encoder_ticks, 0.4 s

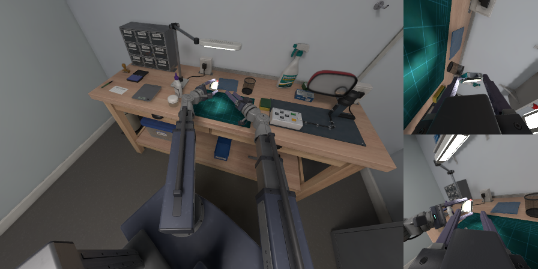R joints -34 93 81 90 -34 -66, 610 377 176, 37 93 0, 85 -34 -40, 47. L joints 43 30 53 80 -41 34, 638 513 150, 99 5 -11, 8 45 89, 57. Torso joints 567. Camera 16 52 632, 47 42 -78, 67 -74 0
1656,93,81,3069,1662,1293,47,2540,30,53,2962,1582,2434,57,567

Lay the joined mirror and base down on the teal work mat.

1657,92,80,3069,1661,1294,47,2608,38,61,2857,1437,2767,47,567
